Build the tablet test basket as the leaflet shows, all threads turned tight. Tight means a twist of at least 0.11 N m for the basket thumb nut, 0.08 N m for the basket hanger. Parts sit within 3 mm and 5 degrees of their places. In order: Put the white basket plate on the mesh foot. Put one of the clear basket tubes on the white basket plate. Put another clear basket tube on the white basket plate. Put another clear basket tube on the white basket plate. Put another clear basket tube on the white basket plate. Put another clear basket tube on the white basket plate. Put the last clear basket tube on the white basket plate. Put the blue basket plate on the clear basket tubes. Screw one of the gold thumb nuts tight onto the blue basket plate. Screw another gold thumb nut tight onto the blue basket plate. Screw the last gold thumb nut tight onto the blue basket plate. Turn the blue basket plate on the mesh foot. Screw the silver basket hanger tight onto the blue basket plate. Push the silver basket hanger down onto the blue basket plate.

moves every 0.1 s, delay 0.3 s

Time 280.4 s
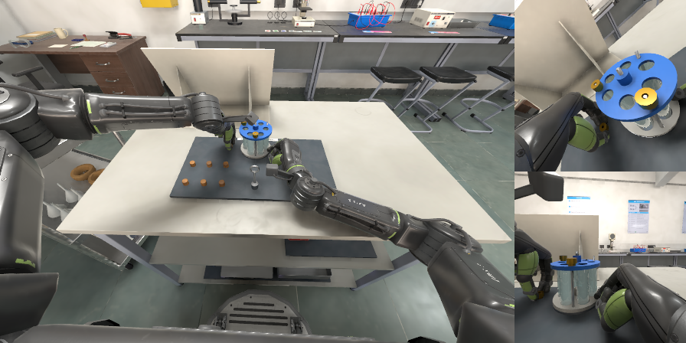C548 R512599365450558564534445576000t521544581i517551625m506543574r490541566l478539560e598596286 L477596373501600510496510401013t515469624i524442626m506439625r490460566l479461560e410536309 E502548

Lt500493498i500503499m500505498r500500497l501500498
Lt500492498i500504499r500500497l501499498
Lt500491498m499506498l501499498
Lr500500497l500500498
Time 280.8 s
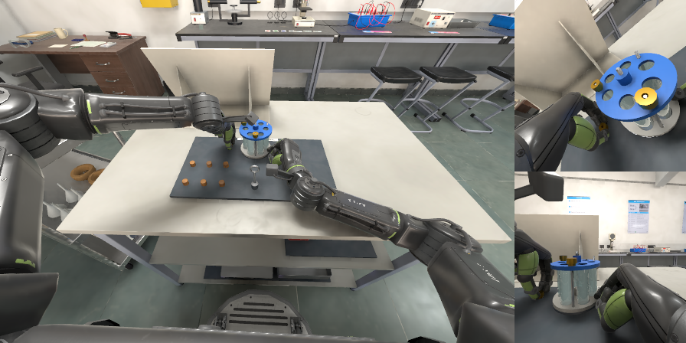C548 R512599365450558564534445576000t521544581i517551625m506543574r490541566l478539560e598596286 L477596373501600509496510401010t516466624i523441625m507440625r490460563l479461557e410536309 E502548

L501498502t500490497m499507497l500500498
L501479503r500499497l500500498
L501458503l500499498e499478494
L501447503t499490497i499504499r500499498e500473492
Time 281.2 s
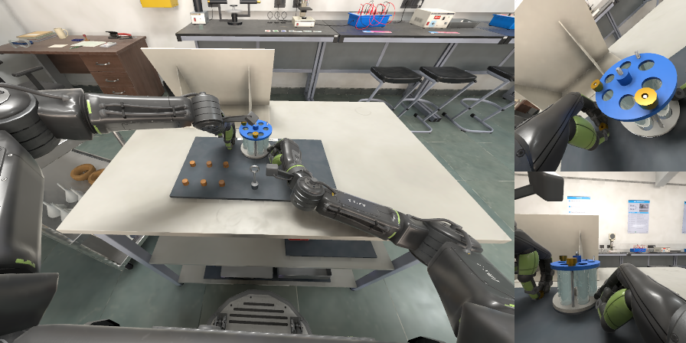C548 R512599365450558564534445576000t521544581i517551625m506543574r490541566l478539560e598596286 L477596373501600509496509401009t516466624i524442625m506440625r490460560l479460554e410536309 E502548

L503447503m500508497r500499498l500499499e503475493
L512457504t499489496i499504498l500499499e511480498
L525469505t500488496i499504498m500509496r499499499
L540485506
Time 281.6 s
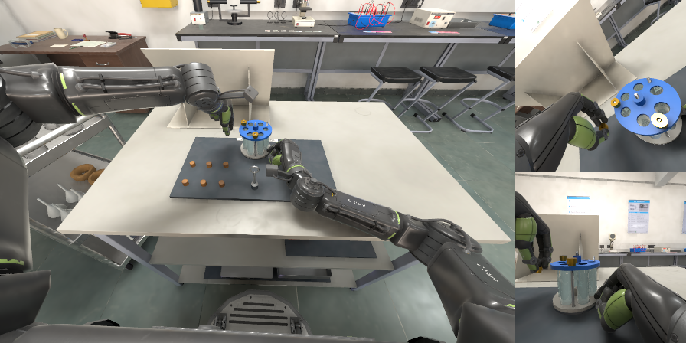C548 R511599365450558564534445576000t521544581i517551625m506543574r490541566l478539560e598596286 L477579373501600510496510401008t515465624i524443625m506440625r490459557l478459552e410528307 E502548

L551496507
L555501507t502490497m500509496r500499500e548497514
L553503507e547498511
L539509506e534501507
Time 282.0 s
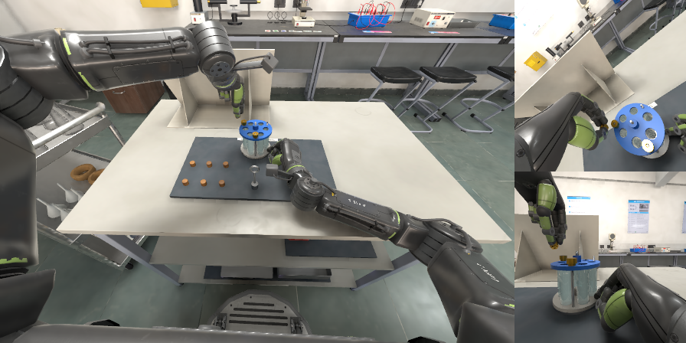C548 R511599365450558564534445576000t521544581i517551625m506543574r490541566l478539560e598596286 L489567374501600509496509401004t514463623i523445624m506441626r490458556l478458551e418522308 E502548

L523514505t502490497m499510495
L509510504
L504504503
hold
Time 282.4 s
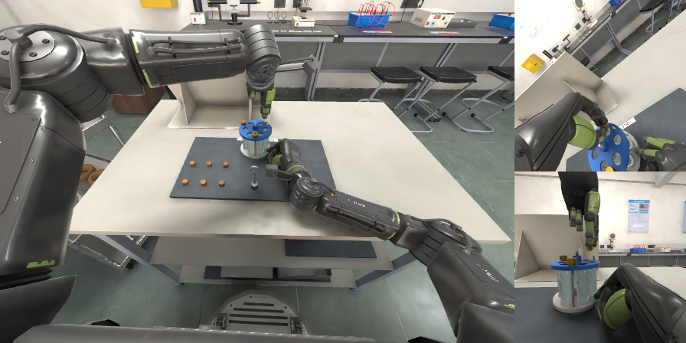C548 R511599365450558564534445576000t521544581i517551625m506543574r490541566l478539560e598596286 L507569376500600509496509400004t515462623i523445624m507440626r490457556l478458551e437522313 E502548

hold
L495495502500500501500
L488489501501500502500
L475491500502500504500
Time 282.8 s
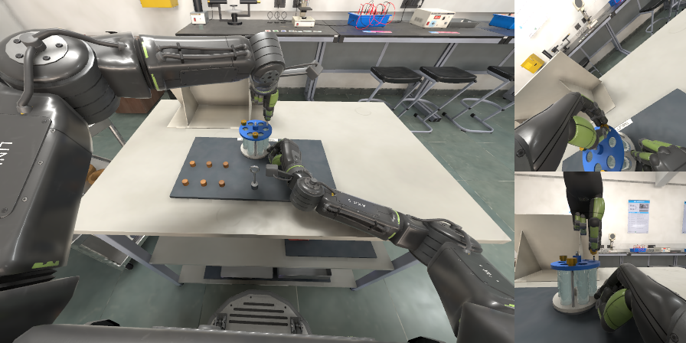C548 R511599365450558564534445576000t521544581i517551625m506543574r490541566l478539560e598596286 L509571376501600509496509401004t515462623i523444624m506441626r490457556l478458551e439523314 E502548

L463497499503500506500
L456501498504500507500
L456501497505500507500e465494487
L457502498504500507500e467494486
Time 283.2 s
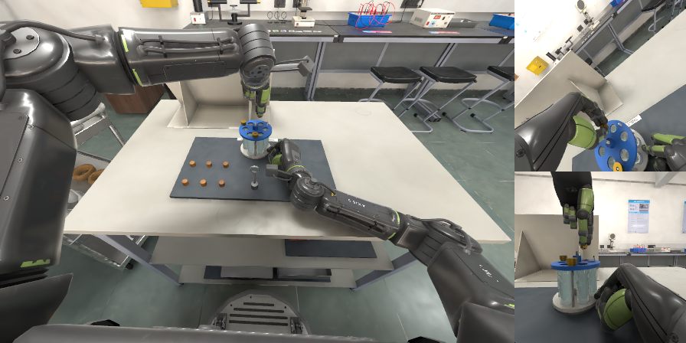C548 R511599365450558564534445576000t521544581i517551625m506543574r490541566l478539560e598596286 L500567375496599512496512401004t516462623i523444624m506441626r490457556l478458551e434521312 E502548

L461505498503500507500e470498487
L473518499502500505500e479505493
L487532501t500491497m500511494e489512500
L497542502500500501500e497518506
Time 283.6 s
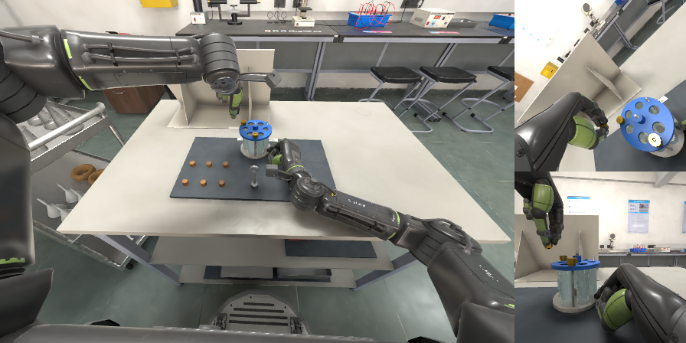C548 R511599364450558564534445576000t521544581i517551625m506543574r490541566l478539560e598596286 L481568373487597519494518402004t516462623i523444624m506441626r490457556l478458551e419519307 E502548

L500545502e500520508
L502544502e501520508
L502539502e502518507
L502529502e502513505
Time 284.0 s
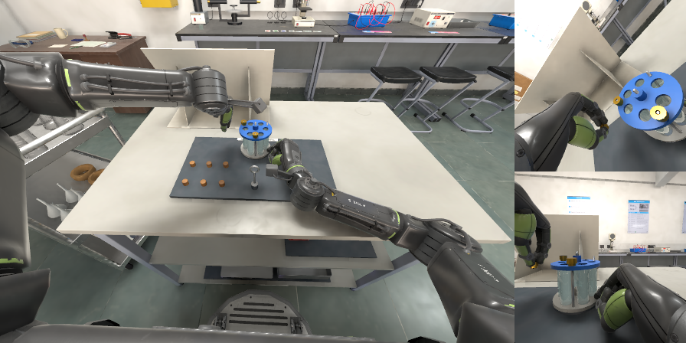C548 R511599365450558564534445576000t521544581i517551625m506543574r490541566l478539560e598596286 L475581373484596521494520402004t515462623i523445624m506441626r490457556l478458551e414524307 E502548

L502517502
L502508502
hold
hold
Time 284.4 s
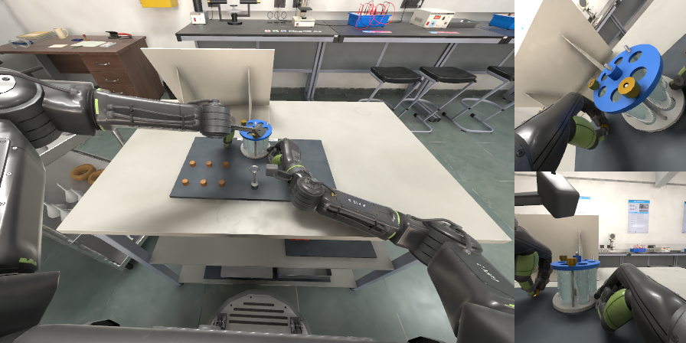C548 R511599365450558564534445576000t521544581i517551625m506543574r490541566l478539560e598596286 L475595373484596521494520402004t515462623i523445624m506441626r490457556l478458551e414531310 E502548

Ri500500499 Lt500495499i500501500m500506497
Lt501500500i500501500m500501500
Lt500502500i500498500m500498500
L501502503t500504500i500495500m500495500
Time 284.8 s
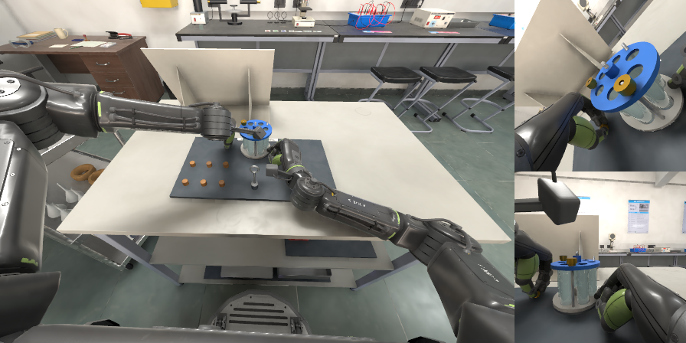C548 R511599365450558564534445576000t521544581i517551625m506543574r490541566l478539560e598596286 L475596373484596521494520402004t515462623i523445624m506440626r490457556l478458551e415532310 E502548

Lt500509500i500490500m500490499r500501502l500501501
Lt500509501i500489501r500501504l500501503
L501501502i500493501m500496500
Lr500501506l501501506
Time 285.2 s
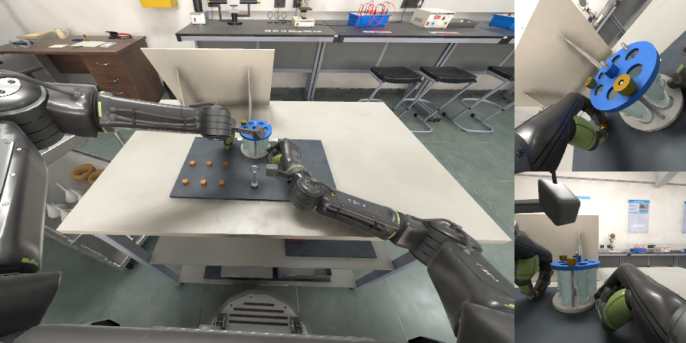C548 R511599365450558564534445576000t521544581i517551625m506543574r490541566l478539560e598596286 L475596373483596521494520402011t515466624i523441624m507437626r490457556l478458551e415532310 E502548

Lm500501500
Lt500501500r500501505l500500503
Lr500500502l500500502
L501500502r500500502
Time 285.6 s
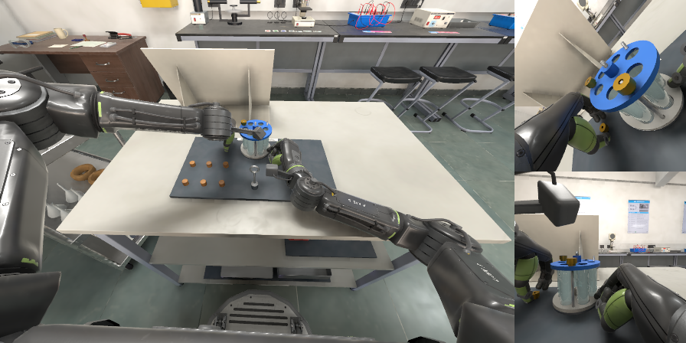C548 R511599365450558564534445576000t521544581i517551625m506543574r490541566l478539560e598596286 L475596373483596521494520402026t515473624i523432625m507431625r490459562l478460556e415532310 E502548

L501496503
L502490503l501501501
L501488503498500498500
Ri499501500 L501490503495500493500
L500492504492500489500
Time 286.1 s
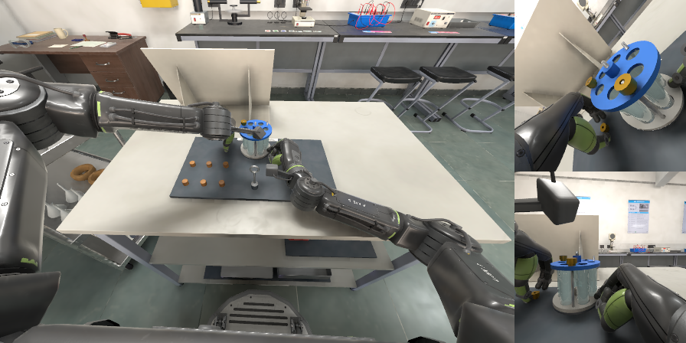C548 R511599365450558564534445576000t521544581i517551625m506543574r490541566l478539560e598596286 L475595373483596521494520402027t515474624i523432625m507432625r490460566l478460559e414532310 E502548

L500494504492500488500
L500496503494500491500
hold
hold
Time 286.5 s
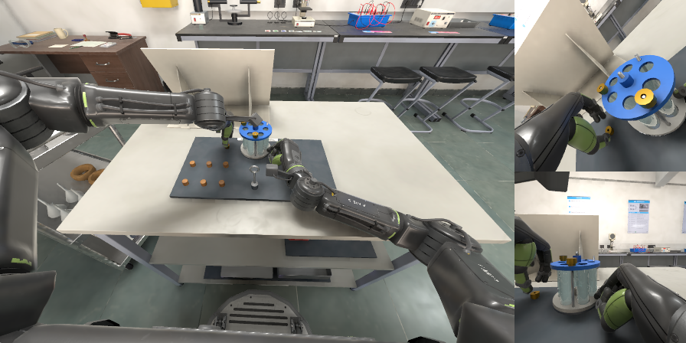C548 R511599365450558564534445576000t521544581i517551625m506543574r490541566l478539560e598596286 L475591373492599515495514401027t515474624i523432625m507432625r490460566l479461560e411531308 E502548

L502501503499500500500
hold
hold
L500508502e500500500
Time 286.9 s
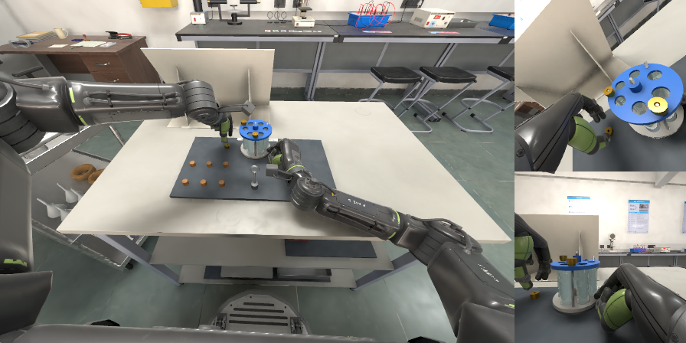C548 R511599365450558564534445576000t521544581i517551625m506543574r490541566l478539560e598596286 L475589373501600510496510401027t515474624i523432625m507432625r490460566l479461560e408532307 E502548

L499516502e500503501
L499519502
L499517502t500495500i500504500m500505500
L500511502
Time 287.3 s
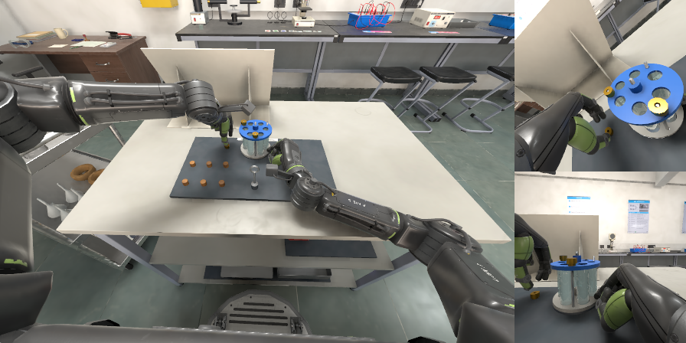C548 R511599365450558564534445576000t521544581i517551625m506543574r490541566l478539560e598596286 L475590373501600509496509400027t515474624i523432625m507432625r490460566l479461560e409532307 E502548

L501505502t500495500i500504500m500505500
Lt500496500i500504500m500505500
Lt500496500i500504500m500505500
Lt500496500i500504500m500505500
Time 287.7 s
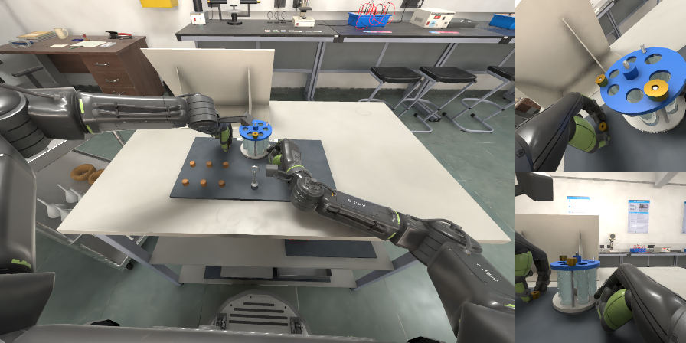C548 R511599364450558564534445576000t521544581i517551625m506543574r490541566l478539560e598596286 L474597373501600509496509400020t515471624i523435625m507435625r490460566l479461560e408535308 E502548

Lt500500499i500504500m499500500
Lt500500499i500504500m500499499
Li500505500
Lt500496499i500500499m500503499
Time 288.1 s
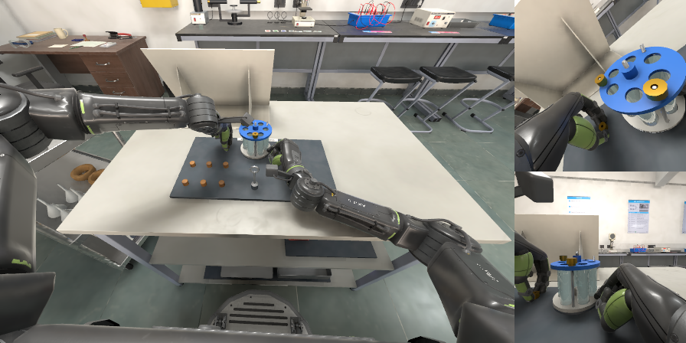C548 R511599364450558564534445576000t521544581i517551625m506543574r490541566l478539560e598596286 L474597373501600509496509400012t515467625i523440625m507440626r490460566l479461560e408535308 E502548

Lt501491498i500501499m500505499r500500498l500499498
Lt501492498r500500497l500500497
Lt501492498i499503499
Lt501491498i499504499m499505498r500500497l501500497
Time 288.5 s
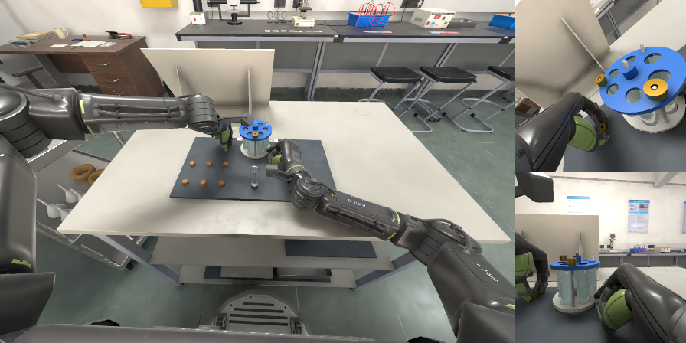C548 R511599364450558564534445576000t521544581i517551625m506543574r490541566l478539560e598596286 L474597373501600509496509400012t515468624i524443626m506439625r490460566l479461560e408535308 E502548

Lm499506498r500500497
Ll501499498
Lr500500497l500500498
L501497503t500491497l500500498
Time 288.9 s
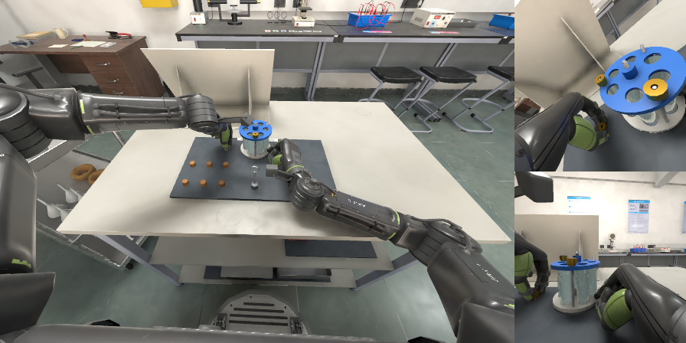C548 R511599364450558564534445576000t521544581i517551625m506543574r490541566l478539560e598596286 L474597373501600509496509400010t515466624i523442625m506440625r490460563l479461557e408535308 E502548

L501478503
L501456503r500499497l500499498
L501445503e500473491
L503446503e504472492
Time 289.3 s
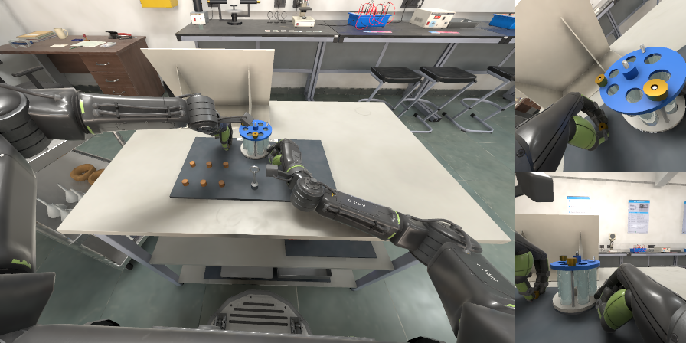C548 R511599364450558564534445576000t521544581i517551625m506543574r490541566l478539560e598596286 L474597373501600509496509400009t516466624i523443625m506440625r490460560l479460554e408534307 E502548

Ri500500499 L516458504
L530472505t499491497m500506497r499499499l500499499
L544487506
L553497507
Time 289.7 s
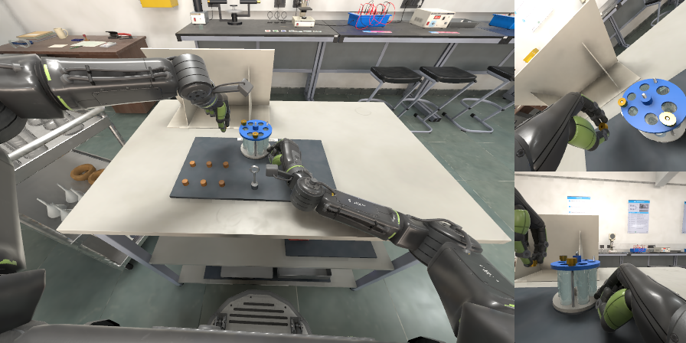C548 R511599365450558564534445576000t521544581i517551625m506543574r490541566l478539560e598596286 L474575373501600509496509401009t515466624i523442625m506440626r490459557l479459552e408525304 E502548

L558502507t500491498r500498499e551496515
L555503507
L542508506
L525514504t501489496i499504498m500506497
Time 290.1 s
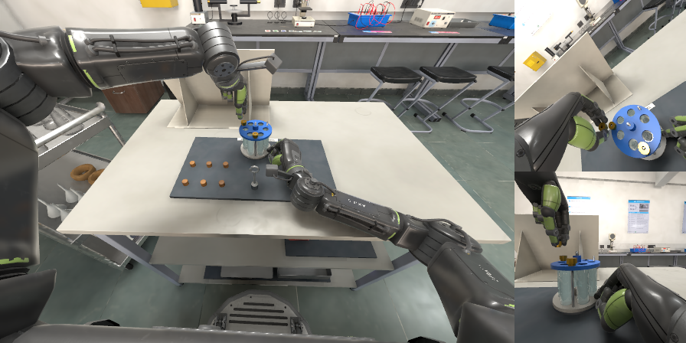C548 R511599364450558564534445576000t521544581i517551625m506543574r490541566l478539560e598596286 L491567374501600509496509400009t515466624i523443625m506440625r490458556l478459551e423521309 E502548

L511510504t501487496i499505498m500507497
L504504503t500491497i500503499m500505498
Ri499501500
Lm500506498
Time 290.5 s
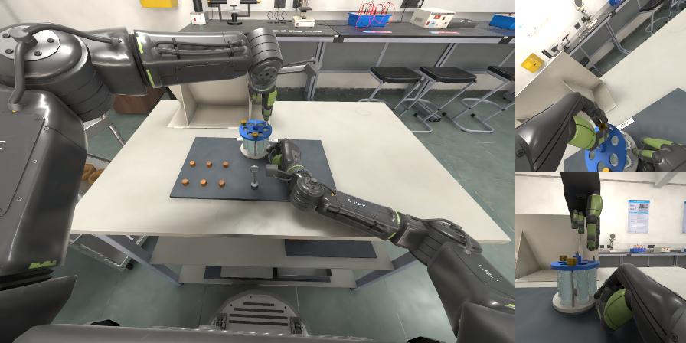C548 R511599365450558564534445576000t521544581i517550625m506543574r490541566l478539560e598596286 L508570376501600509496509400009t515466624i523443625m506440625r490457556l478458551e439522313 E502548

Li499503499
hold
L501502503
L501505504
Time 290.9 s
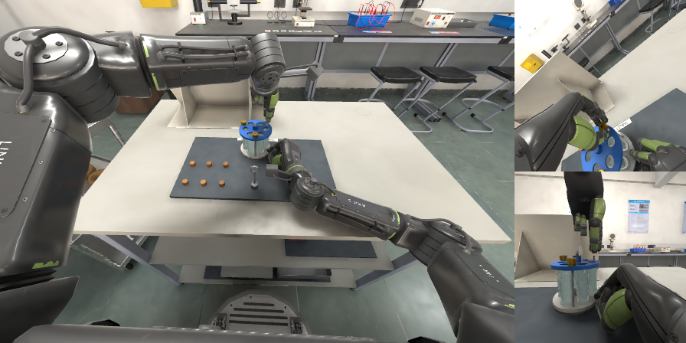C548 R511599365450558564534445576000t521544581i517551625m506543574r490541566l478539560e598596286 L509571376501600509496509401009t515466624i524443625m506440625r490457556l478458551e439522314 E502548

L501506504
hold
L501503503
hold
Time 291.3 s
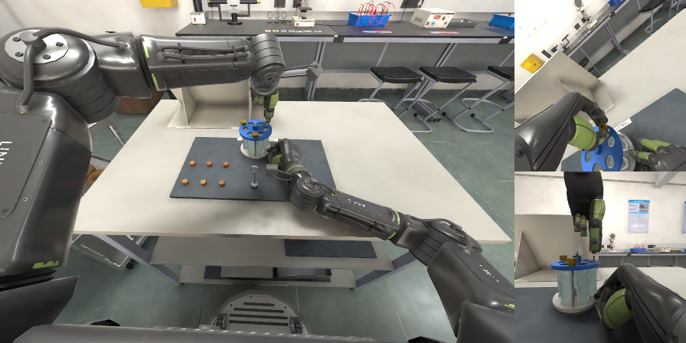C548 R511599365450558564534445576000t521544581i517551625m506543574r490541566l478539560e598596286 L509572376501600509496509401009t515466624i524443625m506440625r490457556l478458551e439523314 E502548

L501502502
hold
L502502502
L502502503
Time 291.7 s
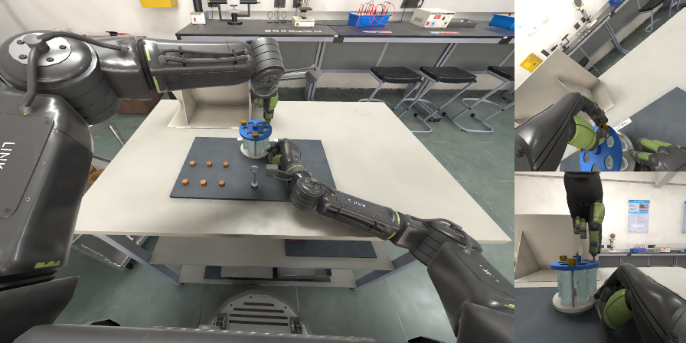C548 R511599365450558564534445576000t521544581i517551625m506543574r490541566l478539560e598596286 L509573376501600509496509401009t515466624i524443625m506440625r490457556l478458551e439523314 E502548

L502503503
L501503503
hold
hold
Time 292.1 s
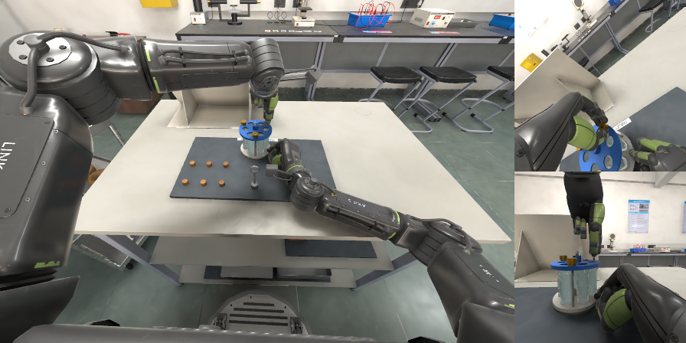C548 R511599365450558564534445576000t521544581i517551625m506543574r490541566l478539560e598596286 L509573376501600509496509401009t515466624i524443625m506440625r490457556l478458551e439523314 E502548

hold
L502504502t501490497m499508496
L501506502500504500500
L501505502499521500500e482506500
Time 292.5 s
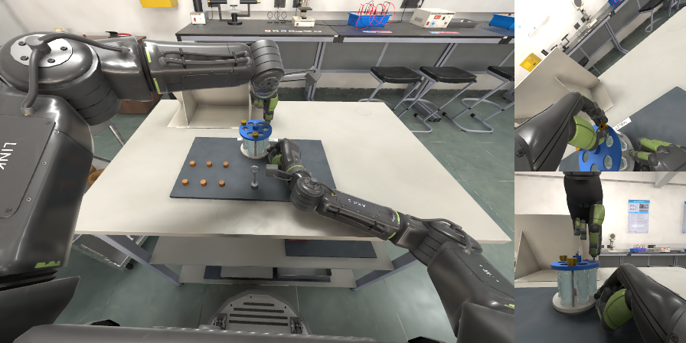C548 R511599365450558564534445576000t521544581i517551625m506543574r490541566l478539560e598596286 L509573376501600509496509401009t515466624i524443625m506440625r490457556l478458551e439524314 E502548

L500503502499539500500e469511499
L500502503500545500500t500489497i499505499
L500501503500542500500t499487496i499506498m500508496
L499501503500540500500t499485495i499507497m500509496
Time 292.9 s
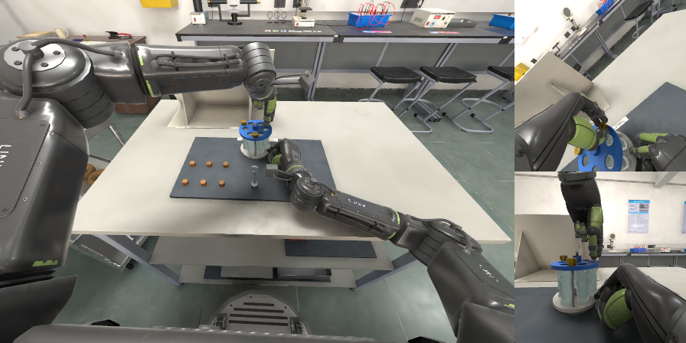C548 R511599365450558564534445576000t521544581i517550625m506543574r490541566l478539560e598596286 L509575376502600508476509403009t516466624i524442625m506441625r490457556l478458551e436525314 E502548

L499501504500540499500
L500501504500540499500t499488496i499505498m500508497e508537508
L500501504500539500500t499495499i499502500m500503499e523535510
L499502504499539500500t499501500i500499500m500499500
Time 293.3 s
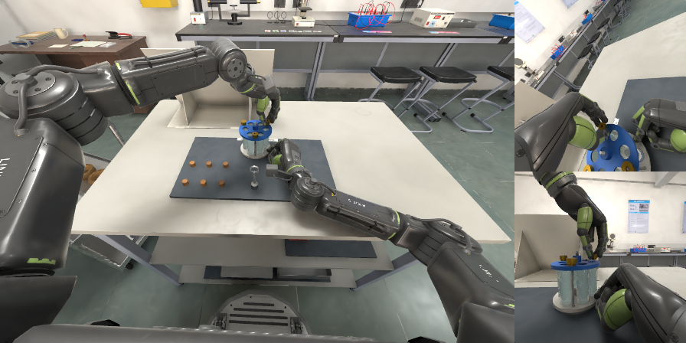C548 R511599364450558564534445576000t521544581i517551625m506543574r490541566l478539560e598596286 L508575376506600506424508436008t517465624i524443625m506441625r490457556l478458551e427534315 E502548

L500502504499535500500t499503500i500497500m500497500
L501502503499520500500t499505500i500497500m500496500
L502502502500507500500
Lt500501500m500498500
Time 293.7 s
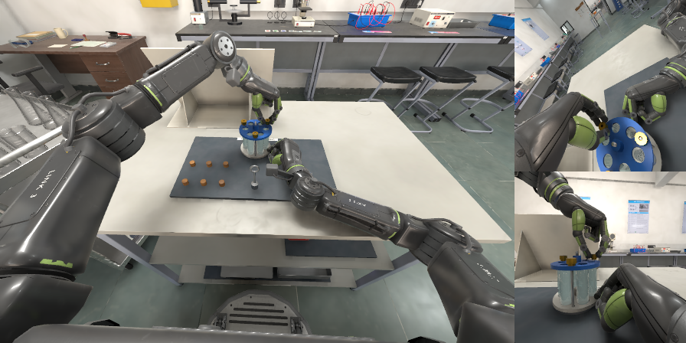C548 R512599365450558564534445576000t521544581i517551625m506543574r490541566l478539560e598596286 L508574376509600501401509487011t517466624i524441625m506440625r490457556l478458551e435546319 E502548

Li500497500r500501502l500501501
Lt499500500r500502504l500501504
Lt499501500r500503505l500501503
Lr500501506l501501505
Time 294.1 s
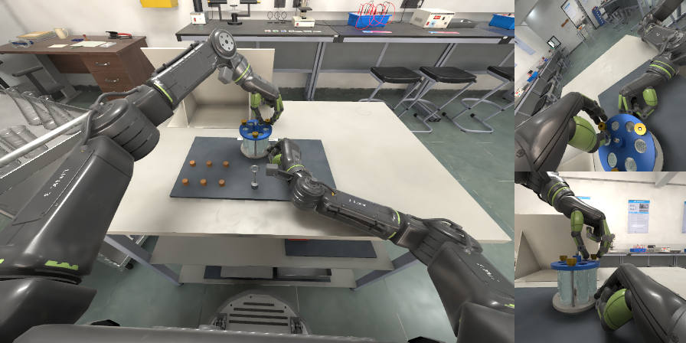C548 R512599365450558564534445576000t521544581i517551625m506543574r490541566l478539560e598596286 L508574376509600501400509499017t517470624i524439625m506436625r490457556l478458551e442547319 E502548

Lt499501500
L502502504r500499503l500500503
Lr500500502l500500502
L502502503r500500502l500500502
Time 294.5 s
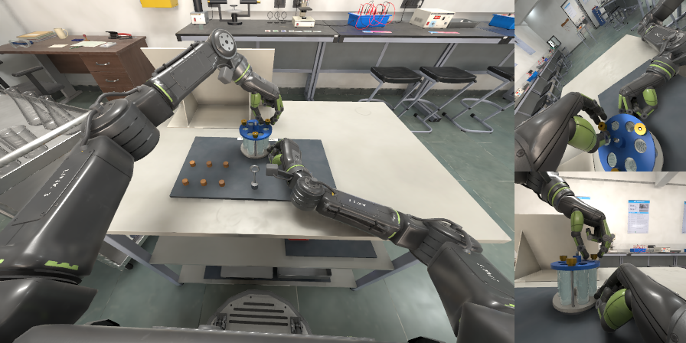C548 R512599365450558564534445576000t521544581i517551625m506543574r490541566l478539560e598596286 L508574376509600501400509499019t516470624i524436625m506436625r490459562l478460556e442547319 E502548

hold
Lr500501501
Lr500501501l501501501
L502501504499488501500
L502501504499473501500
L502502503500464500500e459494493
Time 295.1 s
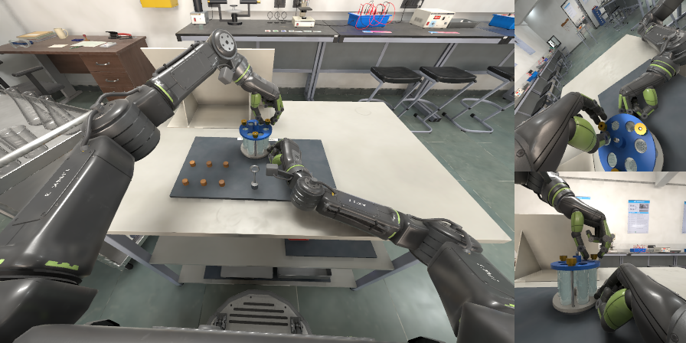C548 R512599365450558564534445576000t521544581i517551625m506543574r490541566l478539560e598596286 L508575376509600501400509499019t515471624i524436625m506436625r490459565l478460559e442547319 E502548

L503501502500461499500
L503500501500460499500
L503500500500460500500
L503500501500459500500e503482498
